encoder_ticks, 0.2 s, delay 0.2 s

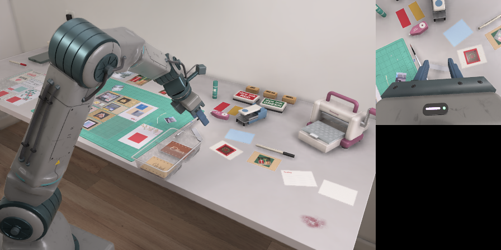R joints 65 23 62 111 -58 38 -118, 581 -174 67, 46 -28 -84, -52 -86 1, 47. Torso joints 159. Camera -273 -547 602, 77 37 -52, 44 -90 1
2792,2314,2757,3315,1392,2482,700,47,159

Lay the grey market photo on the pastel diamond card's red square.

2567,2339,2689,3284,1308,2590,955,47,160
